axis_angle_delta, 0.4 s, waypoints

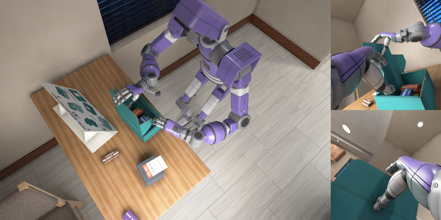R 589 -40 309, 92 16 -35, 35 3 94, 96, tips 15 -10 124, 21 102 125, 4 105 126, -12 105 122. L 459 91 165, 27 -78 -57, -42 44 -80, 64, tips 15 -7 124, 21 -85 126, 4 -86 126, -13 -87 121. Base. Camera 769 497 1291, -30 -35 -89, -78 62 2

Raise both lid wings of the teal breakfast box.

right position: 0.5 -0.1 -0.3; rotation: -0.85 -0.46 0.26 1.4; thumb: 0.0 0.0 0.0; index: 0.0 0.2 -0.1; ring: 0.0 0.0 0.0
left position: -0.1 -0.2 -2.4; rotation: 0.82 -0.26 -0.50 28.5; gripper: 6.5; thumb: 0.0 0.0 0.0; index: 0.0 0.0 0.0; middle: 0.0 0.0 0.0; ring: 0.0 0.1 0.0
base: 0.0 0.0 0.0
